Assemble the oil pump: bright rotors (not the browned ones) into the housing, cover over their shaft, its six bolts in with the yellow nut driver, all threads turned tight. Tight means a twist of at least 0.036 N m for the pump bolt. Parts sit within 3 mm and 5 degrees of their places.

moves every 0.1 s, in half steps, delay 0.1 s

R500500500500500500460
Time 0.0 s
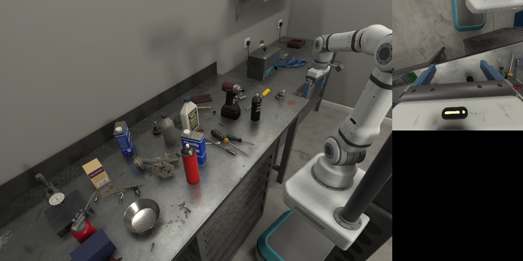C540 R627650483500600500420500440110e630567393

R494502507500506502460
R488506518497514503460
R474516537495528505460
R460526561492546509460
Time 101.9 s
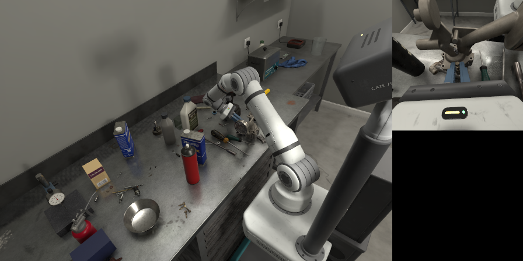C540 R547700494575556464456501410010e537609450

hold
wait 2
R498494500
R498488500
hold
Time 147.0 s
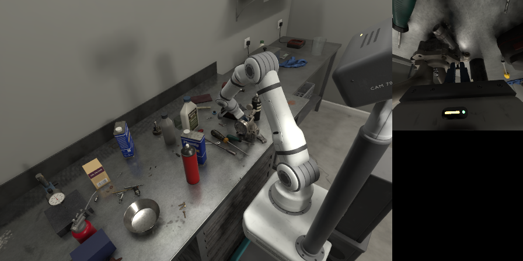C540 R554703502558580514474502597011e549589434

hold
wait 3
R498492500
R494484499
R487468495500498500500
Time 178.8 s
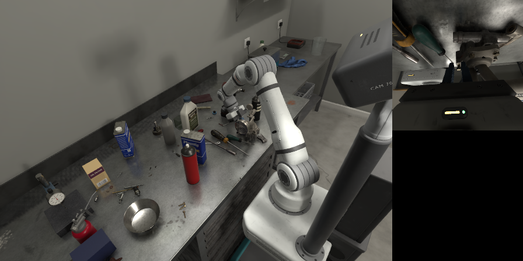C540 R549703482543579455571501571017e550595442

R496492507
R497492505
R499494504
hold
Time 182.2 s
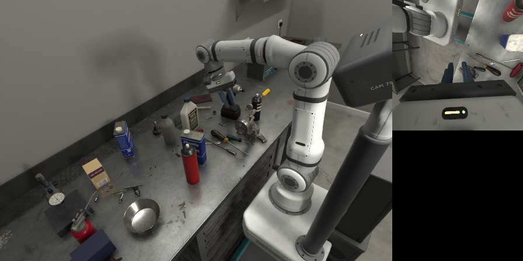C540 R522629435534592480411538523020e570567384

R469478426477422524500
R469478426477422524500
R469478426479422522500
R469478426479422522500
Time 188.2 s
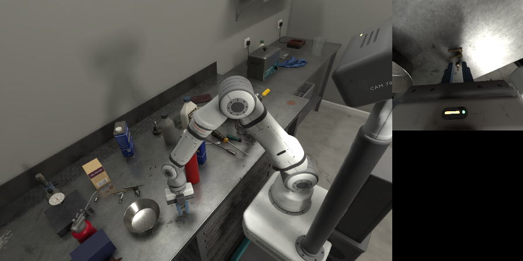C540 R466716370506597475597500525020e519585381

R500500500500500500480
hold
hold
R500500500
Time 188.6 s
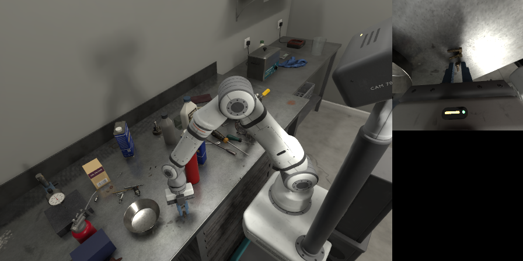C540 R466716369506597475597500525013e519585381

hold
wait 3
R500492500
R500480498
R504458491500502500500
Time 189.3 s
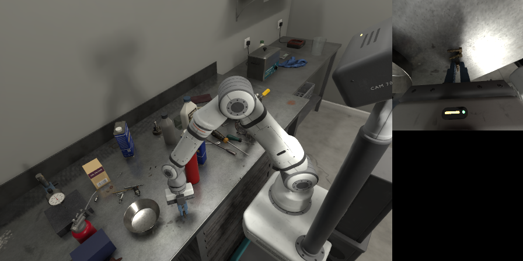C540 R466715369506597475597500524010e520584381

R508436479498504500500
R514412464498506498500
R517396450499508496500
R519384441499510496500
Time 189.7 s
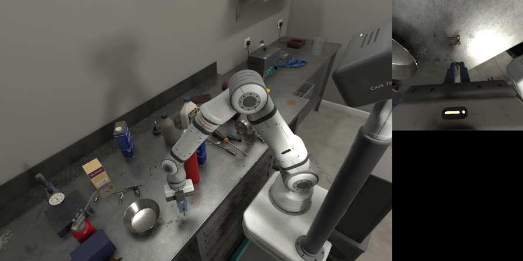C540 R467704366506596474598500522010e528579379

R522380435498510498500
R522378433497510497500
R522378433497512495500
R522378433497512495500
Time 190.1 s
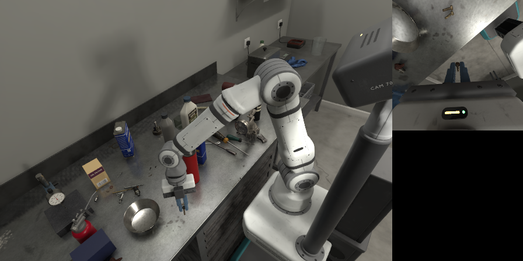C540 R471680353505596473599499515010e546572375

R524380436497512495500
R526386444495516493500
R527398459494522491500
R533420487489534485500
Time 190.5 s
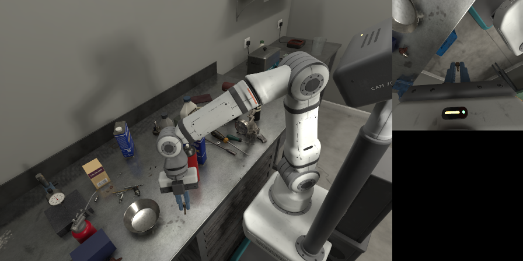C540 R476655340506596471600495505010e559569374

R543442517482548480500
R551466550477560473500
R553482570474568468500
R554490581473574466500
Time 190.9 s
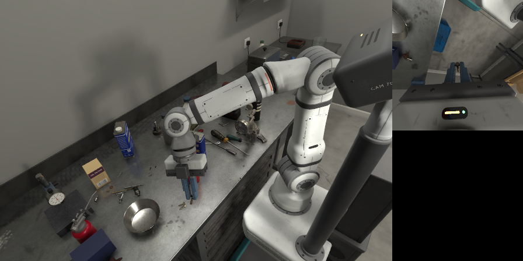C540 R484642342507591459595482476010e570567377

R554490583472574468500
R554488583472574468500
R552490583473574466500
R550490584473574466500
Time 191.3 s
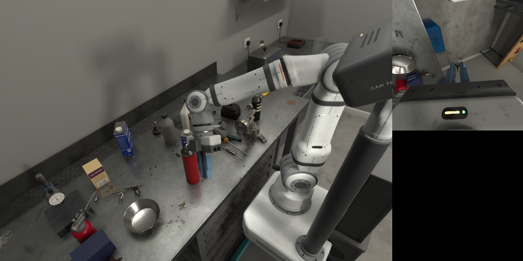C540 R495640359499579439565454440010e583567376

R549490586473574466500
R549490588473574466500
R548492590473574466500
R548492592473574466500
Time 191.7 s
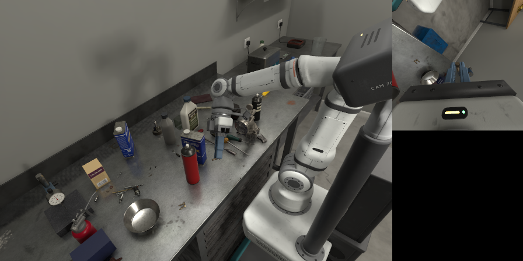C540 R505638376481567428516430430010e590568369

R548494592473574466500
R548494592473574466500
R548494594473574466500
R549494596473574466500
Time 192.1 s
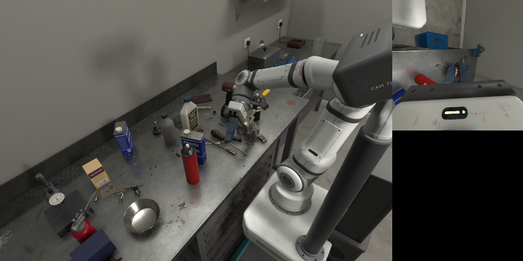C540 R515636394458559431466420451010e587569361

R551496599473574466500
R551500599473572466500
R551508597472570469500
R553524597469568475500
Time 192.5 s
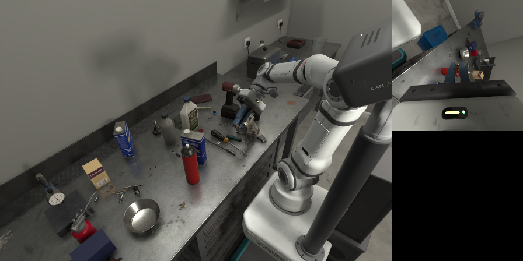C540 R526635413439558446433426494010e581569359

R553542595464564484500
R553564595463558492500
R553582595462554498500
R556590594461554502500
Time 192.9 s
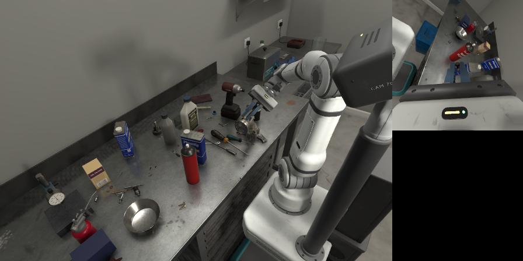C540 R538644434424553464436439547010e576567378

R556592594460554504500
R556594594462554506500
R558596594462552506500
R559596596462552504500
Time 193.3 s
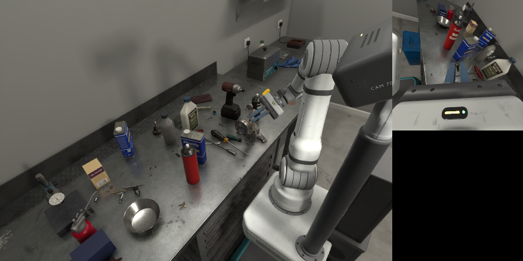C540 R549662453411542482463455581010e585571405

R559596596460552504500
R557596596460554504500
R558598594460552504500
R551592587465548503500
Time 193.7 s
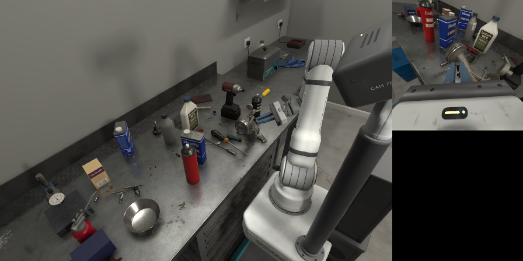C540 R560678469407536501492476597010e595579421

R540582574471542504500
R523566554479530502500
R509550537488518499500
R498530520494508499500
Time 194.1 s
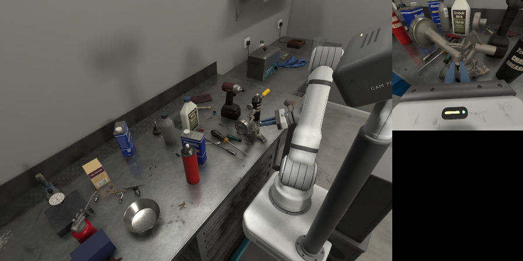C540 R569694484409535521521498598010e604590435

R492516507
hold
hold
hold
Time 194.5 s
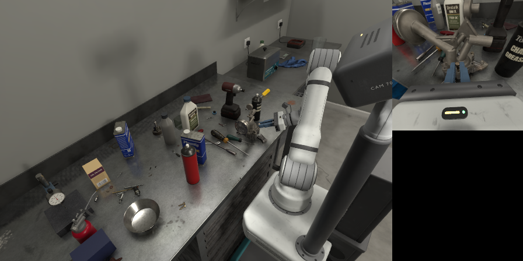C540 R568699486410536523525500597010e605592438

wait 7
R498500502500500502500
hold
R498500502
R500502500
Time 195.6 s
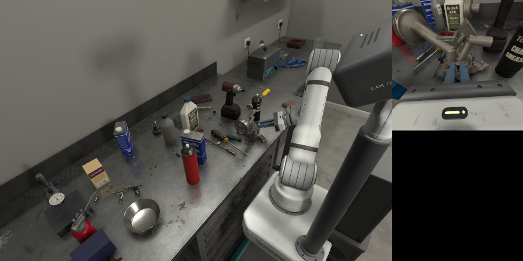C540 R568699486409535523525501597010e605592438

R500506500
R500510500
R500512500
R500512500
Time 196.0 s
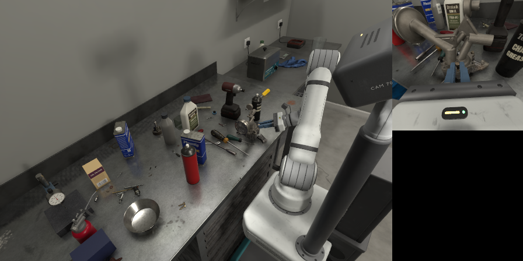C540 R568700486409535523525500597010e605593439

R500512500
R500508500
hold
R500500500
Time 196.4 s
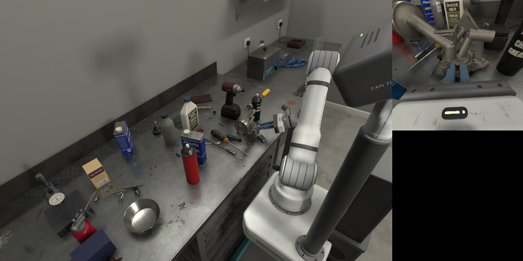C540 R568702486409535523525500597010e606595441

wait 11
R498500500
hold
hold
hold
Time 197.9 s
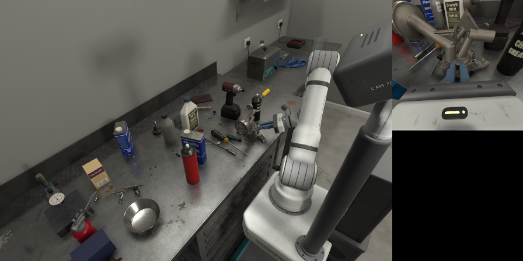C540 R568702486409535523525500597010e606595441

R500502500502500500510
R500502500502500500505
R500500500500500500500
hold
hold
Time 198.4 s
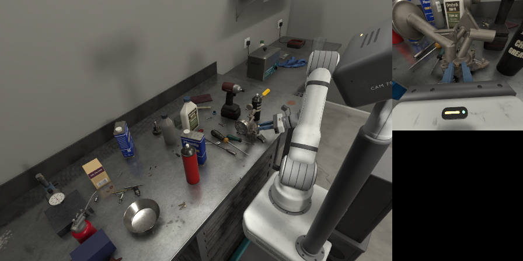C540 R568702486409535523525500597015e606595441

R500500500
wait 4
R498498500
R498496500500500500485
R498496500
hold
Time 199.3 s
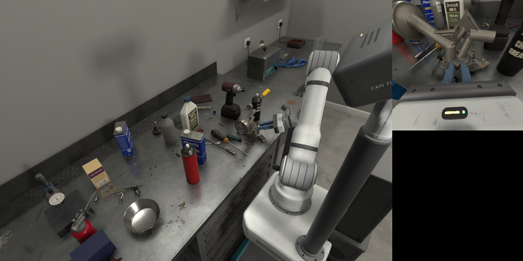C540 R567702486409535523525500597015e605595440

hold
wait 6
R500502500
hold
R500502498
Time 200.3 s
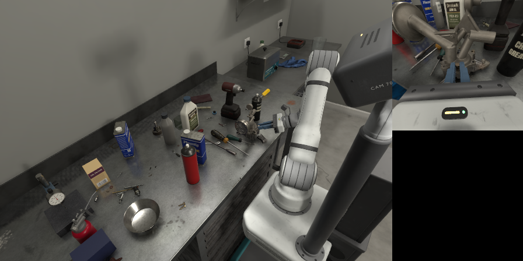C540 R567702486409535523525500597010e605594440

hold
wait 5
R500500500496500499500
R500500500494500499500
R500500500495500497500
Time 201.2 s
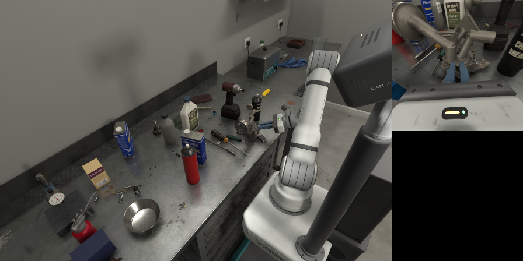C540 R567702486409535523525501597010e605595440

R500500500497500497500
R500502500496500499500
R500502500496500499500
R500502500494500499500
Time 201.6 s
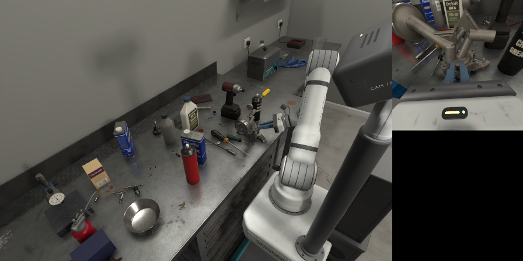C540 R567702486410537522525503597010e605594440

hold
hold
hold
R500502500
hold
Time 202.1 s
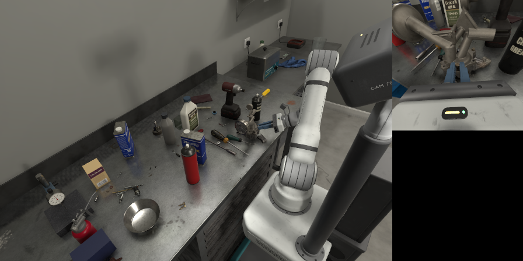C540 R567702486410538521525506597010e605594440

hold
R500500500500500500510
R500500500500500500505
hold
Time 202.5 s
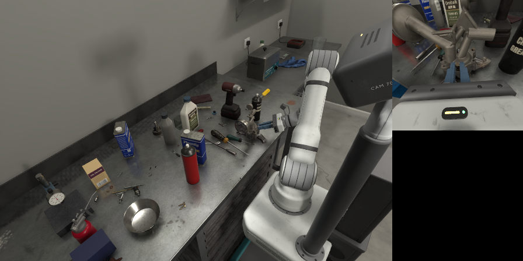C540 R567702486410538521525506597016e605594440

hold
hold
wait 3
R504494499
R511486496
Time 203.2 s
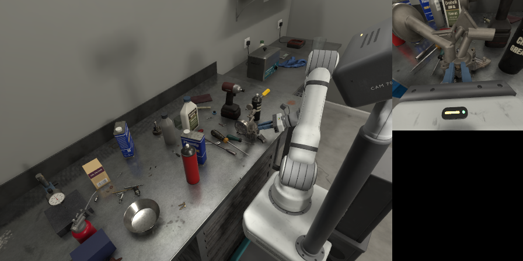C540 R567702486410538521525506597015e605594440

R520472494
R528456492
R533432491
R531410488
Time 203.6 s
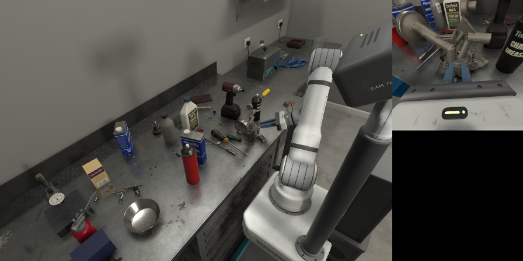C540 R571697485410538521525506597015e605591436

R528388485
R521378480
R510380473505494497500
R498394463510484492500
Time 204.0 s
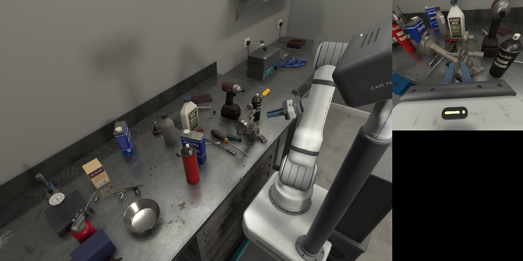C540 R577676482410538521525505597015e601580420

R479420446519470486500
R460446430527456479500
R445468415536444475500
R436482407542436474500
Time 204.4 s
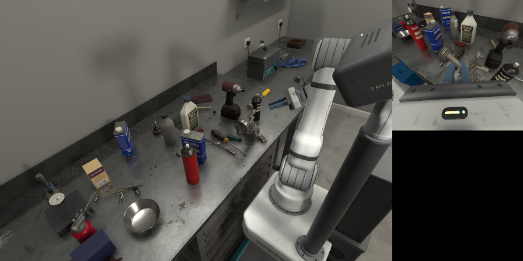C540 R573659472411545510507492599015e591572404

R434490404546432475500
R434492406548432477500
R436492407547430481500
R436490409548430486500
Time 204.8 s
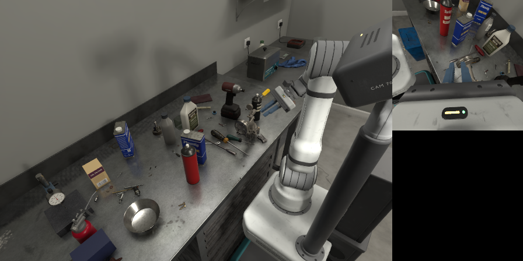C540 R560656454422561488460466585015e580568388

R437490411549430490500
R437490411549430492500
R439490413548430494500
R438488417549430498500
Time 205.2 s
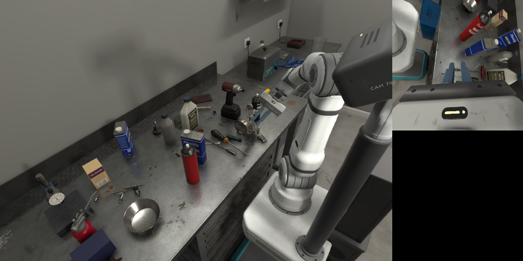C540 R547654435437574476424449541015e575568366

R439488420547432502500
R457492444532452503500
R481496475514478503500
R494498499
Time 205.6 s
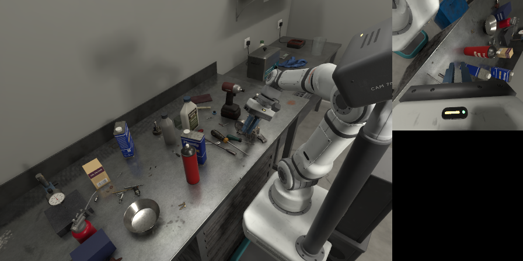C540 R535652420449583476417446488015e582572348

hold
hold
hold
R489502502501496504500
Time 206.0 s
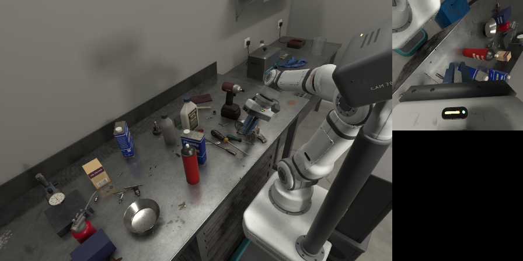C540 R534652420449582476418445486015e583572348

R477502501504490509500
R469502502506488511500
R467502503507486514500
R465502501507486514500
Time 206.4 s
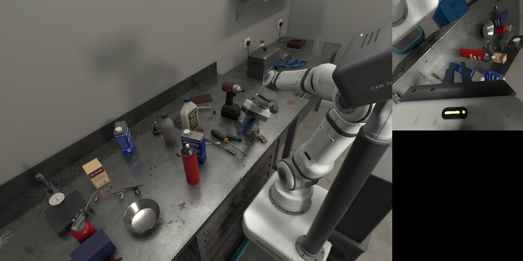C540 R531652420446581475421441481015e583571350

R463502500507486514500
R463502500507486514500
R465504501509486514500
R465502501509488514500
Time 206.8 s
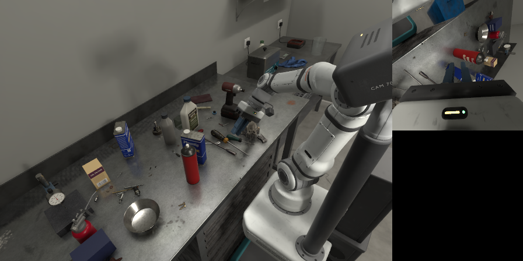C540 R523653420442577473430436470015e584570355

R465502499507488514500
R464502498507488514500
R464504498507488514500
R464504498509488514500
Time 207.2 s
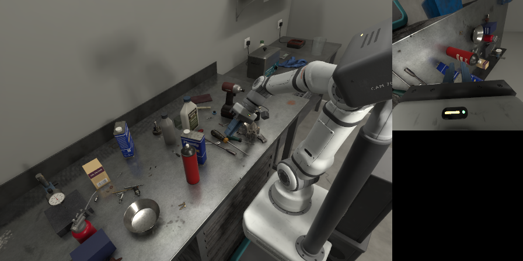C540 R516653420437572472439432460015e584569359

R465502499509488514500
R465502499507490514500
R466504497507490514500
R464506494510490512500
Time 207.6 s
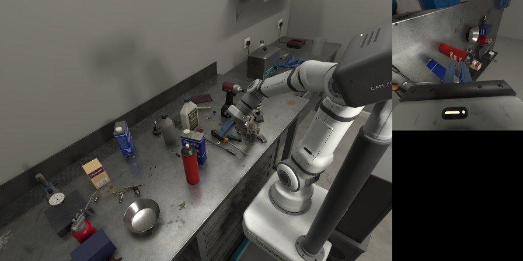C540 R509654420433568471449429451015e583568363

R466506495510490512500
R466506495508490512500
R466506497508490512500
R466506495510492512500
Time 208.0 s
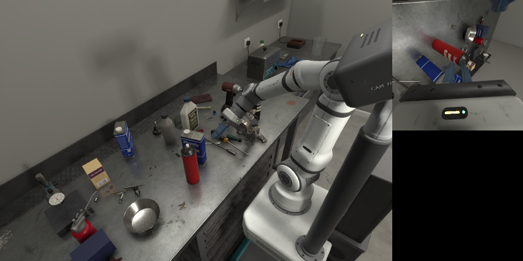C540 R502655419429564470459428444015e582568368

R467506493510492512500
R467508491510492510500
R467510493510492510500
R469510493510492510500
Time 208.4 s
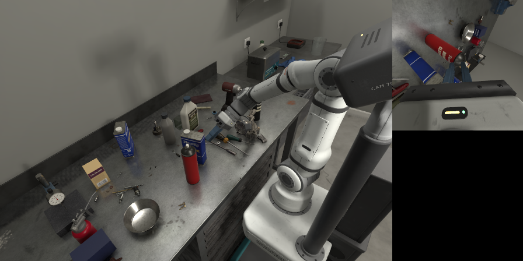C540 R495657418426560470468430436015e580567372

R469510493510492510500
R469512491510492508500
R469512491510494508500
R470512489510494508500
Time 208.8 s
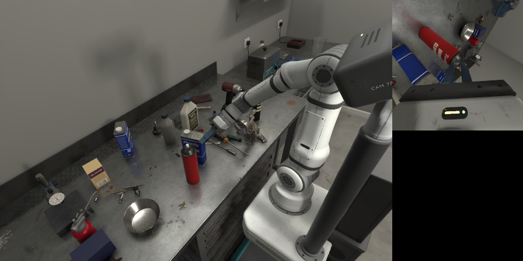C540 R488659416424558470477433430015e578567376

R471514490510494508500
R471516490510492508500
R471516490511492506500
R474516488511494506500
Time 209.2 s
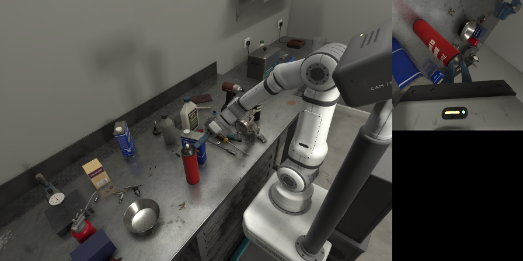C540 R482662414422556470484437424015e574567380

R474516488511494506500
R474526486509494504500
R470534486510494500500
R469544483511494498500
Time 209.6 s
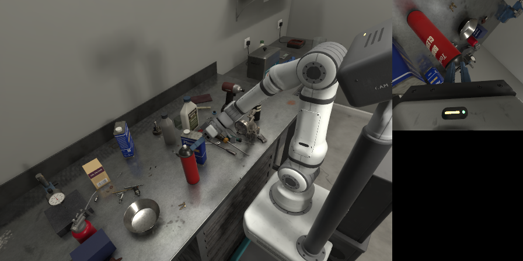C540 R478663412420553471491443419012e572567382

R467554481511494496500
R465564480509494494500
R493506505498500498500
hold
